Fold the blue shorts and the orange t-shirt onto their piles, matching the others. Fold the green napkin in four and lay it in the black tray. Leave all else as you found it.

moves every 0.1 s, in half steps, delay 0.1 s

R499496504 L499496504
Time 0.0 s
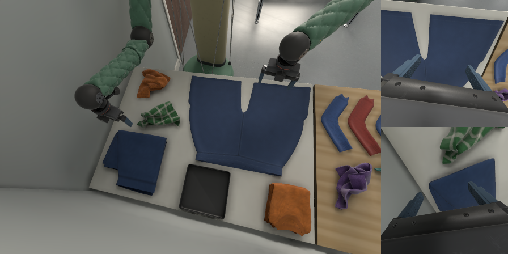C568 R389683332500600500593500464110e407673449 L564681366500600500593500464110e659608447

B501502501
B502506502
B504512504
B507519505
B509525507
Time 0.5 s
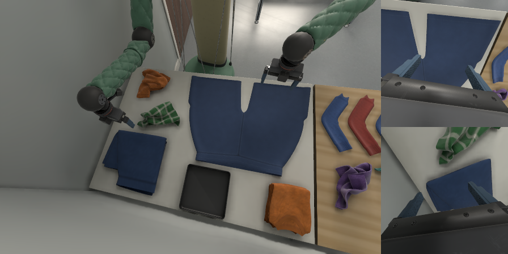C568 R392683330500600500594500465110e410673447 L566681365500600500594500465110e661608447

B511531509
B512535511
B513539513
B514543514
B516546514
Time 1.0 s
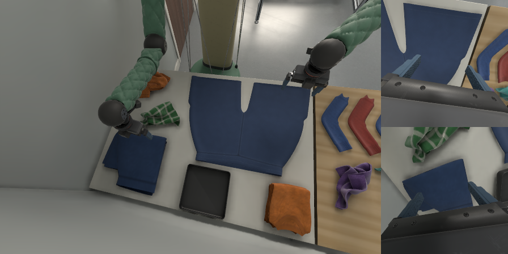C568 R417683314500600500595500469110e427673433 L589681355500600500595500469110e678608442

B516545514
B516546515
B516547515
B515545514
B515542513
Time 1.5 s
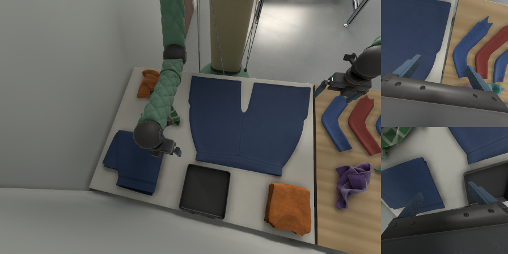C568 R446683296500600500596500473110e453673414 L616681345500600500596500473110e703608436

B514540512
B512536511
B510531510
B509526509
B507520506
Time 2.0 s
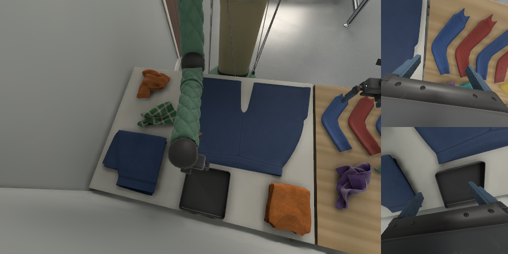C568 R475683280500600500598500478110e474673399 L643681337500600500597500478110e724608432

B505513504
B503507502
hold
hold
hold
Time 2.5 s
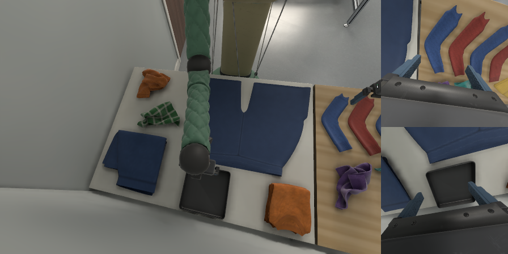C568 R481683276500600500598500479110e481673395 L648681336500600500598500479110e730608430

hold
hold
hold
R499498502
hold
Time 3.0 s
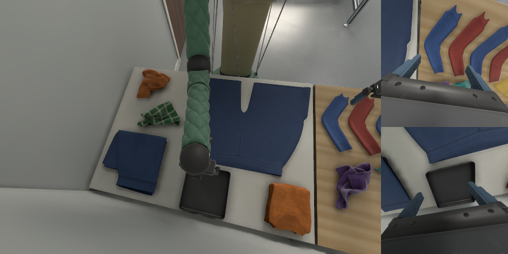C568 R482683276500600500598500479110e482673394 L649681335500600500598500479110e730608431

hold
hold
L499496504
R504494501
R514488494498498499500
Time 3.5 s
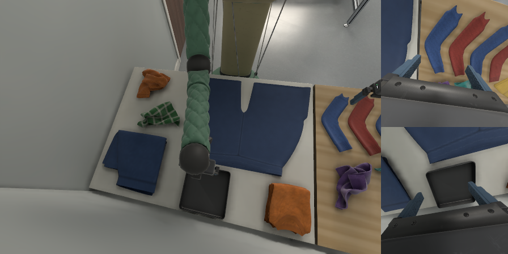C568 R481683276500600500598500479110e482673395 L648681336500600500598500479110e730608431

R529480488496496499500e500480481
R544474480492494499500e495476477
R556468476490492499500e496472473
R572460472490490497500e501464469
R584456472490488497500e501458465
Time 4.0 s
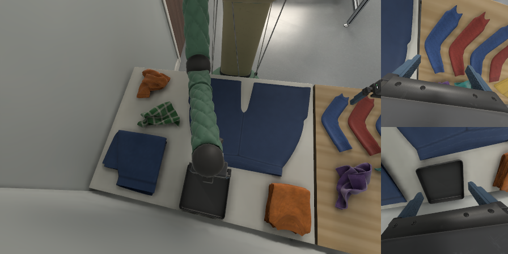C568 R493677271500600495599499484110e481670392 L648681336500600500598500479110e730608431

R597454472489488496500e499456462
R609452474489486496500e501450458
R615454480491486495500e501446458
R622456486491486495500e501440456
R621466495494486494500e501440458
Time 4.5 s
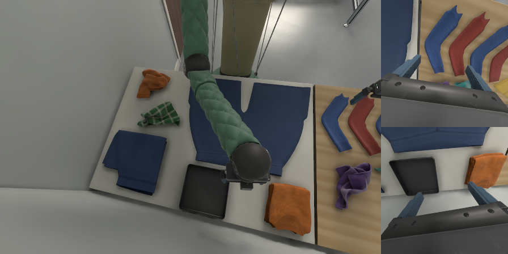C568 R521666263504599486600496496110e480660383 L648681335500600500598500479110e730608431

R621472501494486494500e503436457
R618480506495488494500e505432458
R611490514499490496500e505430458
R599500519503492497500e506428460
R585508523505496497500e508428463
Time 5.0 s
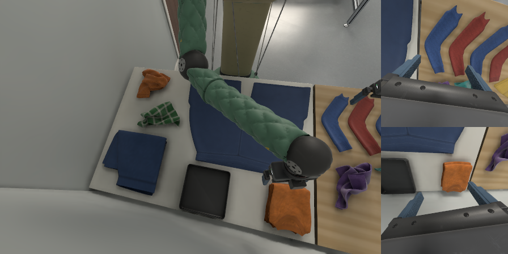C568 R552662264508598484600493507110e478645374 L648681336500600500598500479110e730608431

R572516525505498497500e507428464
R557524525507502498500e508430467
R539528523508506501500e510430470
R525530521510508501500e513432473
R511532518510510501500e512436476
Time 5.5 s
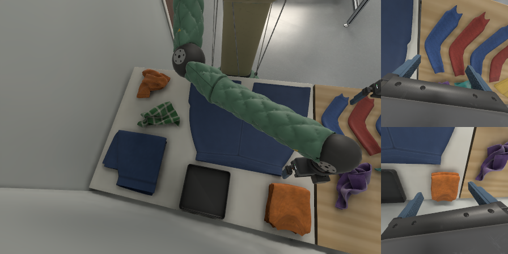C568 R569669269507599490600493505110e475628366 L648681336500600500598500479110e730608430

R498532512508512502500e513440479
R489530509508514502500e514442481
R481526507508514502500e518450483
R476522503507514504500e518456489
R471520499505516504500e521460488
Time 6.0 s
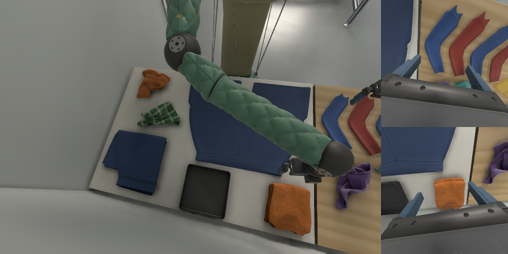C568 R567678271504600497600496493110e473613361 L648681336500600500598500479110e730608431

R471514497503514503500e519466492
R471510497503512503500e521476494
R475506498503512503500e525484495
R480504498502510501500e522488497
R485502500500506500500e525492495
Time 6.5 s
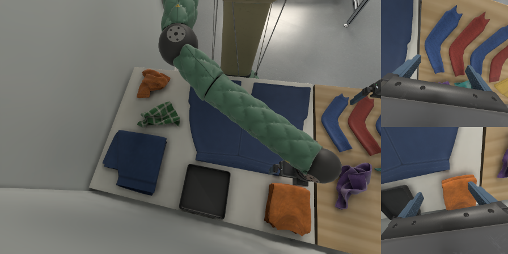C568 R561682270500600500598500480110e471603359 L648681336500600500598500479110e730608431

Re523502499
R495498503
hold
hold
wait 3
R498494506
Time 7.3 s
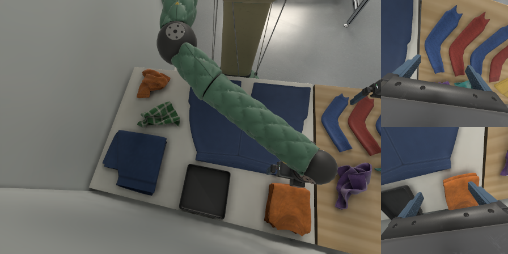C568 R559683269500600500598500479110e471601358 L648681336500600500598500479110e730608431

R498492506
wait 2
R499496504
hold
R498498506500500500495 L495496509500500500497
R499502508 L488496519
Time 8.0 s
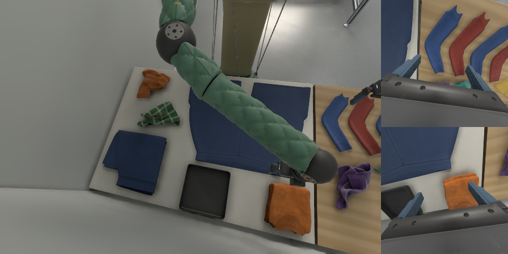C568 R559683270500600500598500479110e470600358 L648681336500600500598500479110e730608431

R501510511500500500485 L475498532500500500489
R501516515 L462500547
R502522520500500500486 L452504558498500499490
R504526520 L445508567
R506530521500500500486 L440514571500500500490
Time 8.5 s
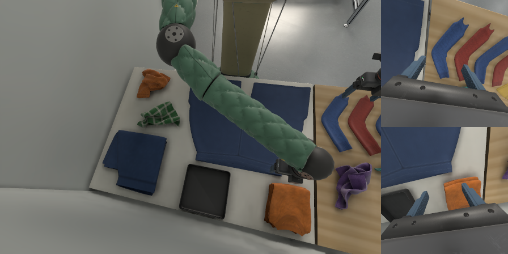C568 R560687273500600500598500479081e470603359 L639682346500600500598500479089e731607432

R506534521 L442520570
R505534518500500500486e527522502 L448524563500500500489
R503534516 L451530560
R502532513500500500493 L455532557500500500490
R500534513 L458536554
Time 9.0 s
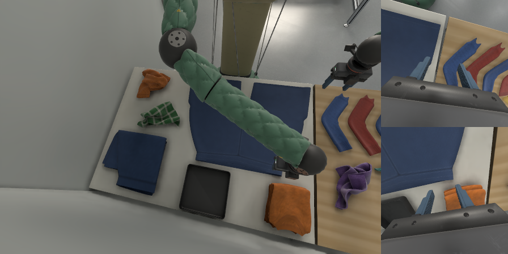C568 R562697277500600500598500479046e470607360 L626689363500600500598500479059e729617434

R501534511 L461536549500500500490
R501536509 L468538542
R501536509 L473544540
R499536508 L477550533
R499534508 L481554527
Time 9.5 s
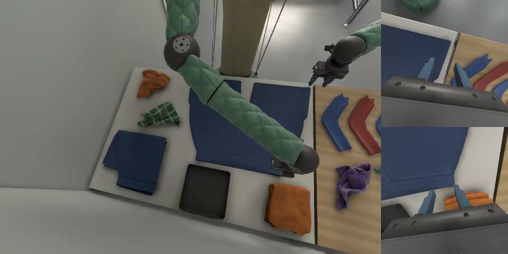C568 R562707279500600501598500479046e472614361 L617701374500600500598500479048e725630438

R498530506e530522505 L484558522
R499524504e530516503 L490552518500500500497
R499516504 L493538515500500500497
R499508502 L495522509
R499502502
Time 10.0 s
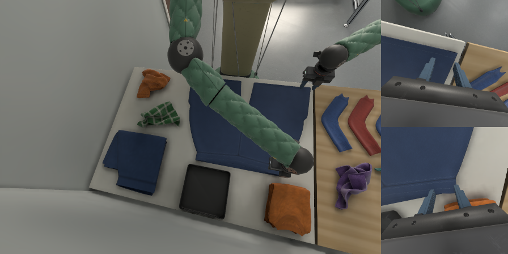C568 R562714280500600501598500479046e474618362 L615714378500600500598500479045e721640442

L497500501
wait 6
L499496504
L499494504
hold
R497496503
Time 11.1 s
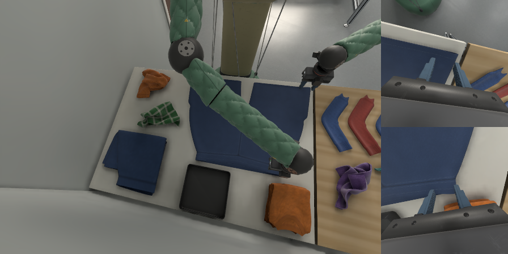C568 R563715279500600501598500479046e475618362 L614715379500600500598500479045e721640442

hold
hold
R499500502 L497502503
R499506502 L497506503
R499510504 L499512502
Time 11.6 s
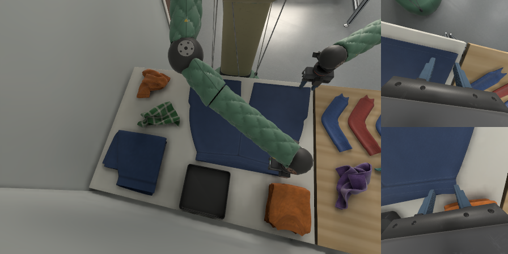C568 R562715279500600501598500479046e475618362 L614715379500600500598500479045e721640442

R499512504 L499514502
R499514502 L499516502
R499514502 L499516502
R497512503 L499514502
R497508503 L497510501
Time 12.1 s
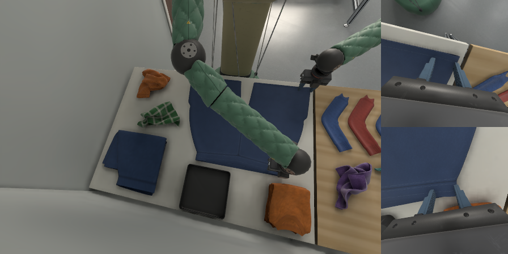C568 R563720279500600501598500479046e477621363 L614719379500600500598500479045e720643443

R497504503
hold
L499498502
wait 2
R499498502 L499498502
R499500502 L499502502
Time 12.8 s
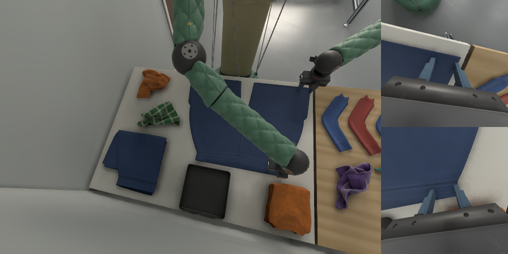C568 R562721279500600501598500479046e477622363 L614721378500600500598500479045e720644444

R499502504 L499504502
R499504504
L499502504
hold
hold
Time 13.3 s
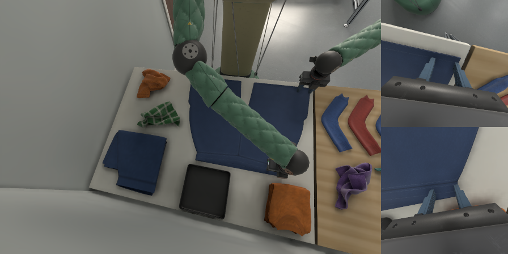C568 R562722279500600500598500479046e477622363 L614722379500600500598500479045e719644444

R495502503500500500492 L497502503500500500493
R492502504500500500490 L493502502500500500490
R492502504 L492502504
R492502504498500499490 L492502504501500498490
R490502505500500500490 L492502504501500498490
R490502505500500500495 L492502504500500500497
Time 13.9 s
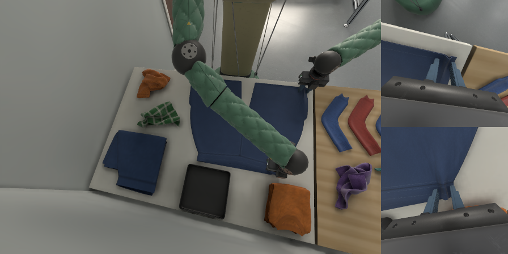C568 R562722280500600500598500479027e476622363 L613722379500600500598500479025e719645444

R491502503 L492502504
R491504503500500500493 L494502505500500500493
R491504503 L492502506
R491504503500500500494 L492502506501500498494
R491504503 L492502504
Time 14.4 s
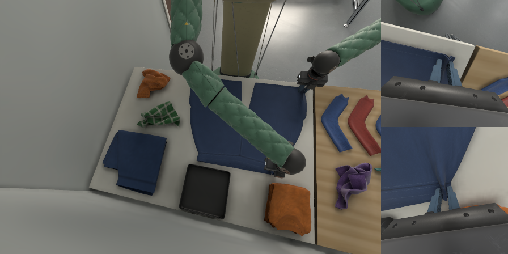C568 R560722280500600500598500479016e474623364 L612722379499600500598501479016e718647444

R491504503499500502495 L492502504500500500495
R488504505 L492502504
R488504505 L492502506
R488504505 L492502506
R491504503 L492502504
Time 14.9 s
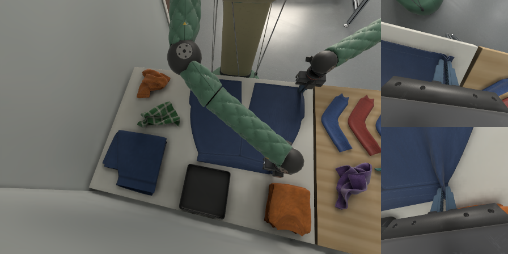C568 R558722280500600500598500479007e473622364 L610722379500600500598500479007e717649443

hold
R493504502 L499502504
hold
L499502504
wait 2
R495500503e519500500 L499494504
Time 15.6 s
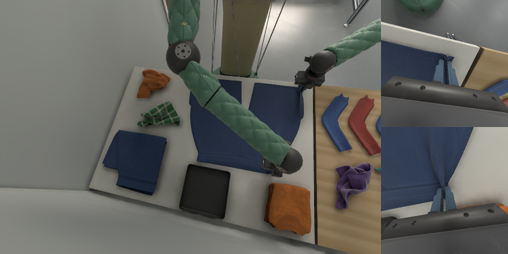C568 R558722281500600500598500479007e472622364 L609722379500600500598500479007e716649443

R495494503 L499488504
R495490503 L497480503
R495484503 L497472503
R495478503 L494466505
R494476505 L490462505
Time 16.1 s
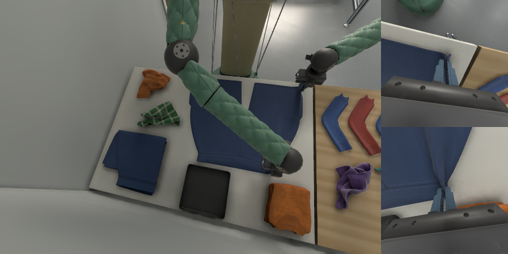C568 R557720281500600500598500479007e471621363 L609718379500600500598500479007e717648443

R492474504 L487458506
R491474503 L486456506
R493482502 L491470503
hold
hold
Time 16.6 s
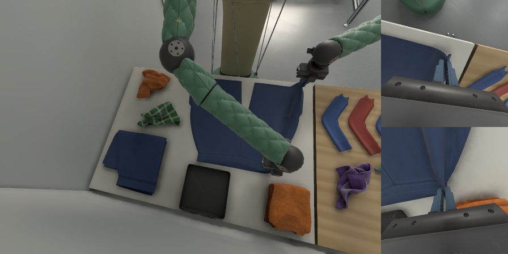C568 R556715281500600500598500479007e468618363 L606709380500600500598500479007e717647440

hold
hold
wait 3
Re523502501 Le493504502
R499498502e527498502 Le490498505
Re528498505 L499500504e490490505
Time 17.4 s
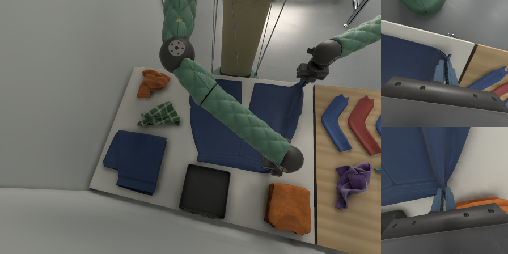C568 R556715281500600500598500479007e468617363 L606709380500600500598500479007e717647441

Re530498505 L499500504e491486503
Re532494506 Le491482503
Re534492507 Le488480505
R499498504e535492509 Le488478505
Re537494510 Le488480505
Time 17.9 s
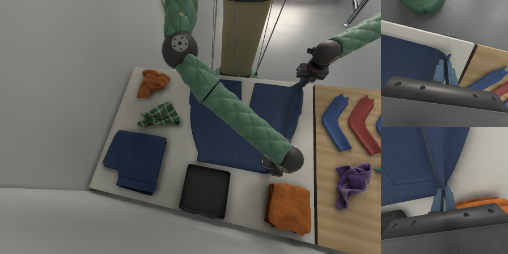C568 R556715281500600500598500479007e471614364 L606709380500600500598500479007e715643443

Re539492510 Le488478505
Re539490510 Le488478505
Re541490511 Le489478503
Re541492511 Le487480502
Re539492510 Le489482503
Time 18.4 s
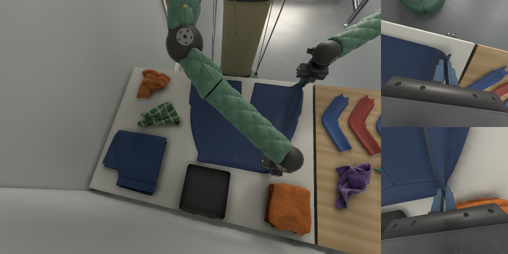C568 R556715281500600500598500479007e475610366 L606709380500600500598500479007e713636445

R499494502e537496510 L499496504e489486501
Re532500506 L499496504e492490498
Le495496496
hold
R497496503
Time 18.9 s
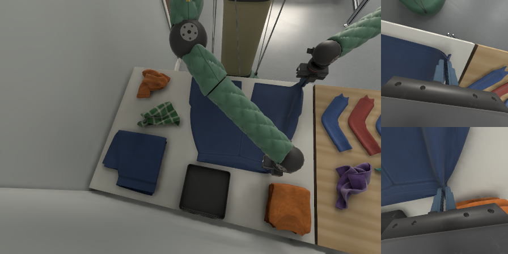C568 R556715281500600500598500479007e478607367 L606709380500600500598500479007e711632446

hold
hold
hold
hold
R492482504 L488474505
R486470504 L479450506
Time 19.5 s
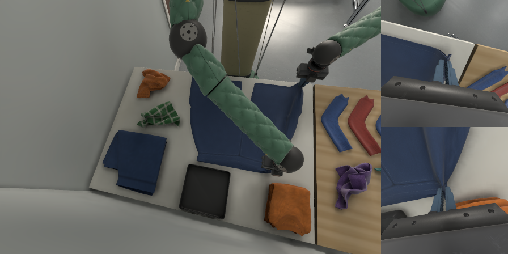C568 R556715281500600500598500479007e478607367 L606709380500600500598500479007e711632447

R482464505 L470438507
R481466507 L465438510
R481464507 L462438509
R477464505 L461440511
R479466506 L458444512
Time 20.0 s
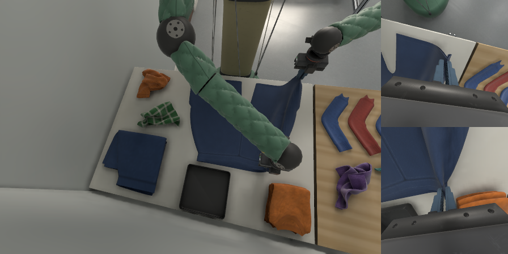C568 R551707282500600500598500479007e470603366 L598693382500600500598500479007e709634443

R475468507e484486497 L457446511
R474468509e482484498 L452446512
R472470508e484488499 L450448511
R470470507e480488502 L448450513
R472472510501500498500 L446452512501500498500e454528446
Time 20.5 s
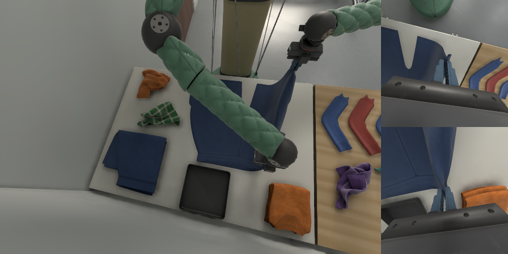C568 R545699283500600500598500479007e460597365 L586680384500600500598500479007e700643437

R468472507500500494500 L445454514500500494500e457510417
R468472507497500491500 L441456513499500491500e455502398
R466476508497500489500 L439460514497500489500e447500391
R467478511497500489500 L441462515497500489500e442498393
R470480509499500491500 L445466516499500491500e443492402
